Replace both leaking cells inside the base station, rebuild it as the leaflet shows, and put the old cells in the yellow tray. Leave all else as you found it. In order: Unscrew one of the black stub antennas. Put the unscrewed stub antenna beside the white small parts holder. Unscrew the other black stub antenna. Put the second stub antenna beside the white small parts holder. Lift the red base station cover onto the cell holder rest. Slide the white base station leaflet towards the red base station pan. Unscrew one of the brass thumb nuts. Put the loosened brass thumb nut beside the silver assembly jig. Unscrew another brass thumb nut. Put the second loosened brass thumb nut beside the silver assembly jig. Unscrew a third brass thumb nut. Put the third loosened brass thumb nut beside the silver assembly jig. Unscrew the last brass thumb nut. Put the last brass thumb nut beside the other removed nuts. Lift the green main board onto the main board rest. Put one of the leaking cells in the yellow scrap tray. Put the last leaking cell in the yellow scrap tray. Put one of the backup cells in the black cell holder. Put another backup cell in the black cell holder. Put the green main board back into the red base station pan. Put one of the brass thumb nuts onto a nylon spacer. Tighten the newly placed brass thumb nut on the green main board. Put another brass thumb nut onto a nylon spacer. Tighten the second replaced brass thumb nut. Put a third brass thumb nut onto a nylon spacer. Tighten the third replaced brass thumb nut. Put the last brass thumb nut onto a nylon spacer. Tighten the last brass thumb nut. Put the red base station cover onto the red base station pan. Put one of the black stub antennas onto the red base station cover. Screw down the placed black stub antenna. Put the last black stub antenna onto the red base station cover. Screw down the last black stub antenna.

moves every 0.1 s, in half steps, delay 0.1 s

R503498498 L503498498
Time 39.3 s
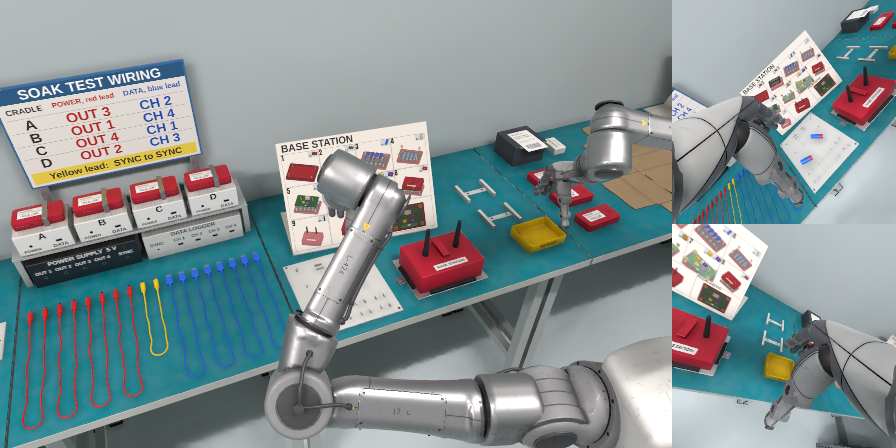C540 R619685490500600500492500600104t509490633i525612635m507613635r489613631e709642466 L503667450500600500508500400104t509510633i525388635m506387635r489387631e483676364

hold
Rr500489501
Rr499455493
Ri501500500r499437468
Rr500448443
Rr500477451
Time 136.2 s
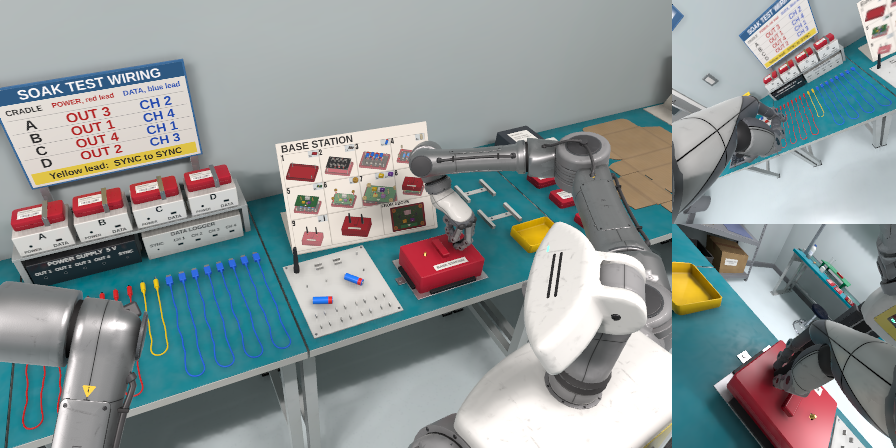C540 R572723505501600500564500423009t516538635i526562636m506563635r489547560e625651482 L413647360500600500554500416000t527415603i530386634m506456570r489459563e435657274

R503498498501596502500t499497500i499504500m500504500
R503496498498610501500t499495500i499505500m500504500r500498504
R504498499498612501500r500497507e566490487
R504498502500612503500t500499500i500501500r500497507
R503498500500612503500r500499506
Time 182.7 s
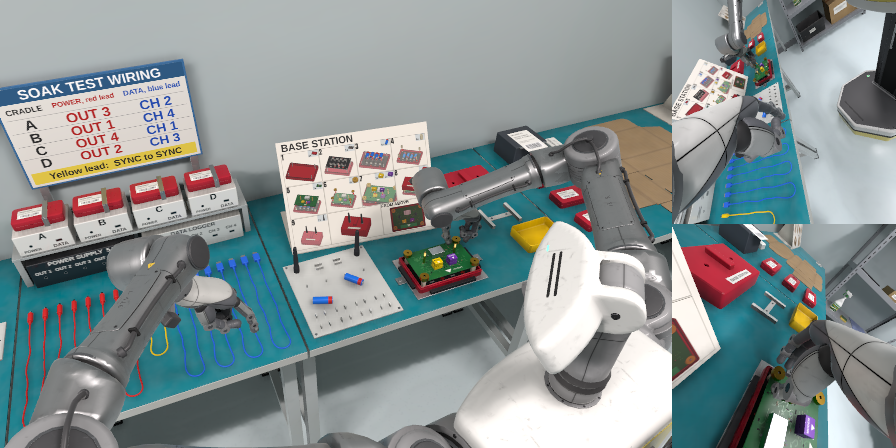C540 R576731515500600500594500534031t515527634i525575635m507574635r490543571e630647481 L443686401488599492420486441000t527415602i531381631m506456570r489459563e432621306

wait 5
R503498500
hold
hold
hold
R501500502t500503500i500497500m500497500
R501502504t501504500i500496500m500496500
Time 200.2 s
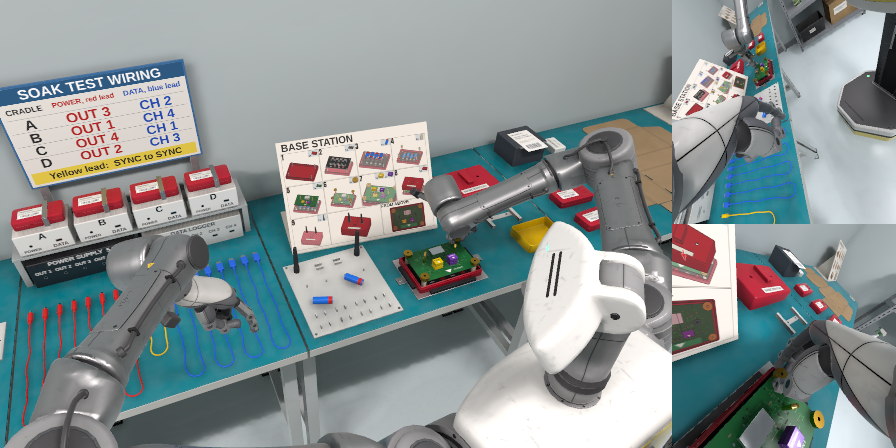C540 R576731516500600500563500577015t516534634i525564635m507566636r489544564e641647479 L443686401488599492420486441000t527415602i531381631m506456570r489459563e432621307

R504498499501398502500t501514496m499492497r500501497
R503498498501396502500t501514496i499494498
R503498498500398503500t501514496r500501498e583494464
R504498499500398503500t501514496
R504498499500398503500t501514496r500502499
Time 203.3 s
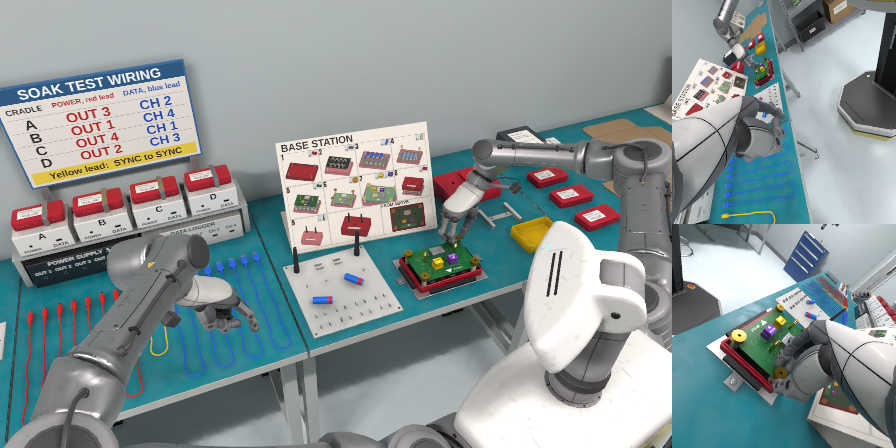C540 R576731516501600500408501461018t516532634i526567635m506567635r489547560e658647473 L443686401488599492420486441000t527415602i531381631m506456570r489459563e432621307

R502496496501582502500t500497500i499504500e535458473
R502498499501574502500t500499500m500502500r500499502
R500498500501566502500r500498505
R499498496502558503500r500499506
R499498493502554503500r500499506
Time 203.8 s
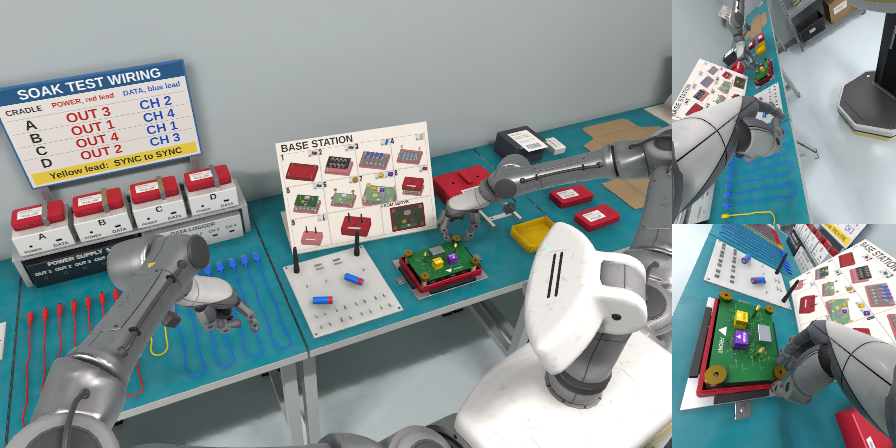C540 R576731517502600499404502529026t515529634i525571635m506571635r489545564e664637467 L443686401488599492420486441000t527415602i531381631m506456570r489459563e432621307

R499498493501552502500r500499505
R502500496501562502500r500498504
R502500499501580502500r500499503
R500500500503594500500
R497498500503604500500e464526528
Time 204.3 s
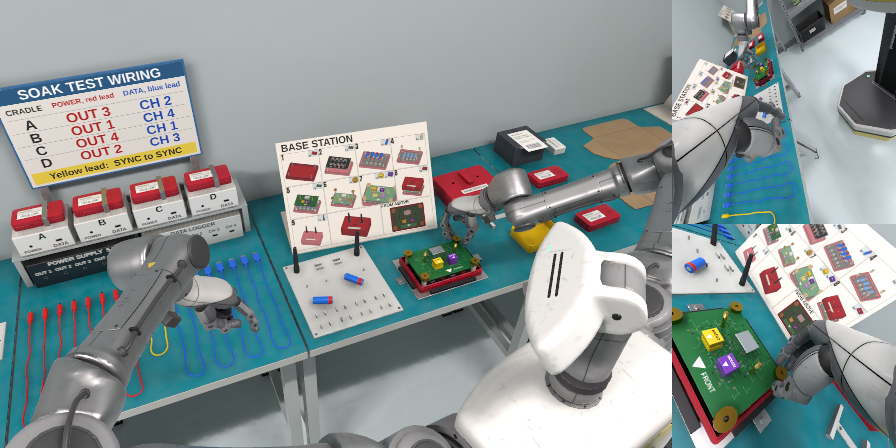C540 R576731516501600499437501578025t515530634i525571635m506571635r489544571e668645467 L443686401488599492420486441000t527415602i531381631m506456570r489459563e432621307

R498498501503610500500
R499498498502614499500
R500500497500616497500e404514546
R500498497500616497500
R502498499501614494500e393510538
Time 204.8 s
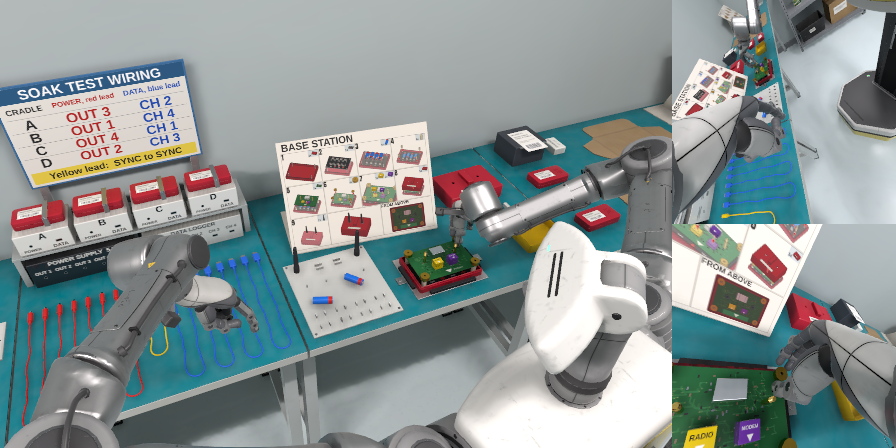C540 R576731516498600499532501595025t515530634i525571635m506571635r489544571e649649476 L443686401488599492420486441000t527415602i531381631m506456570r489459563e432621307

R500498497499614496500
R500498497499608496500
R501498494498582497500
R499498496498552497500e453504508
R500496497498524497500
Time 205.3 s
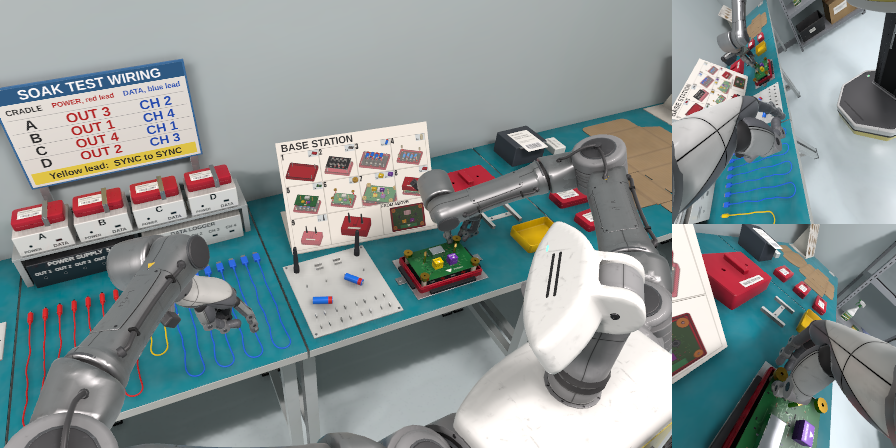C540 R576731516499600501593501536025t515530634i525571635m506571635r489544571e632652481 L443686401488599492420486441000t527415602i531381631m506456570r489459563e432621307

hold
hold
R503500498t500499500
Rt500503500i500496500m500496500
Rt501504500i500495500m500495500
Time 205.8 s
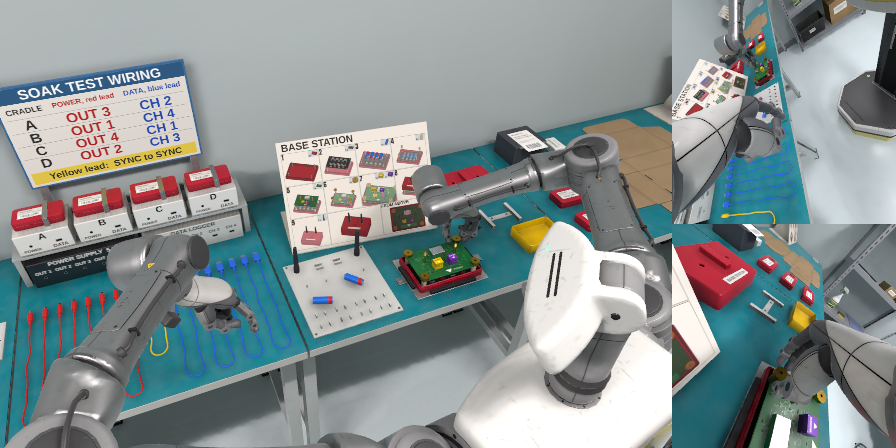C540 R576731516500600500595500530026t515529634i525571635m506571635r489544571e631651482 L443686401488599492420486441000t527415602i531381631m506456570r489459563e432621307

R502500499i500495500m500495500
Rt500503501i500495500m500495500
R502500499500498500500t500503501i500500499m500495500
Rt500500499i500498500m500499500
Rt500506498i499496499m500498498r500500499
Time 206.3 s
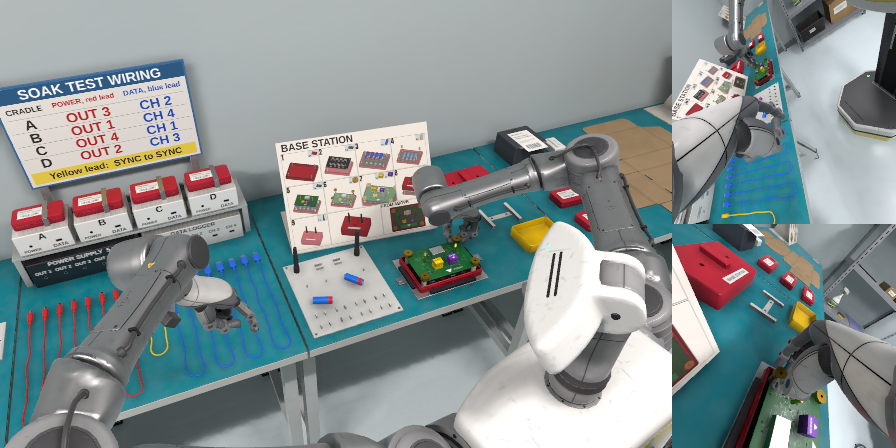C540 R576731516500600500595500531016t516533635i526566636m506565636r489544571e631651482 L443686401488599492420486441000t527415602i531381631m506456570r489459563e432621307

R502498499500498500500t501510496i499493498m500496497r500500497
R502498499500488500500t501510497i499494498
R502498499500474500500t501510497i499494498r500500497
R502498499500454500500t501510498m500496499r500500497
R502498499501436502500t501510498r500500497
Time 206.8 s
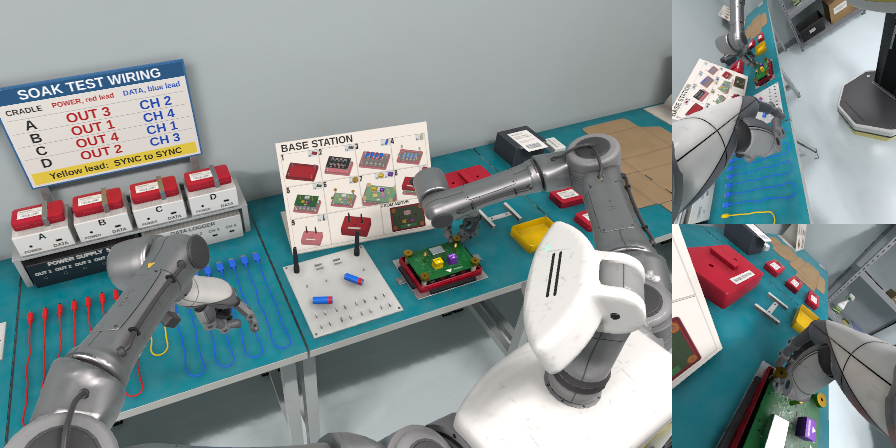C540 R576731516500600500592500539014t516534634i526566635m506564635r489544568e632651481 L443686401488599492420486441000t527415602i531381631m506456570r489459563e432621307

R502498499501418502500t501511497i499493498m500495498r500500497
R502498499501406502500t501512497m500494498r500501497e571488480
R502498499500400500500t501513496i499492498m500494497r500501497
R502498499498398501500t501513496r500501497
R502498499500398503500t501513496e587486463
